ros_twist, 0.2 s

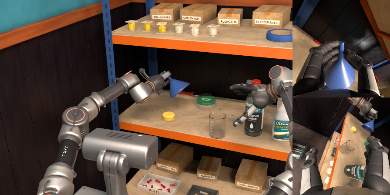R 698 -146 207, 13 83 -54, 80 24 55, 126, tips 0 -75 145, 23 74 147, 0 74 147, -23 74 147. L 940 257 192, 100 -9 0, -6 -72 69, 11, tips 0 15 145, 23 -14 147, 0 -14 147, -23 -15 147. Base. Camera -659 -481 839, 81 43 -39, 45 -89 -5

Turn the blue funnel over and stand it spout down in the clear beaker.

right_twist: {linear: {x: 0.020, y: 0.024, z: 0.010}, angular: {x: 0.28, y: 0.23, z: -0.19}}
right_gripper: {position: 0.126}
right_thumb: {thumb_x: 0.000, thumb_y: 0.000, thumb_z: 0.000}
right_index: {index_x: 0.000, index_y: 0.000, index_z: 0.000}
right_middle: {middle_x: 0.000, middle_y: 0.000, middle_z: 0.000}
right_ring: {ring_x: 0.000, ring_y: 0.000, ring_z: 0.000}
left_twist: {linear: {x: -0.067, y: -0.118, z: 0.027}, angular: {x: -1.09, y: 0.16, z: -0.43}}
left_gripper: {position: 0.000}
left_thumb: {thumb_x: 0.000, thumb_y: 0.000, thumb_z: 0.000}
left_index: {index_x: 0.000, index_y: 0.000, index_z: 0.000}
left_middle: {middle_x: 0.000, middle_y: 0.000, middle_z: 0.000}
left_ring: {ring_x: 0.000, ring_y: 0.000, ring_z: 0.000}
cmd_vel: {linear: {x: 0.000, y: 0.000}, angular: {z: 0.00}}
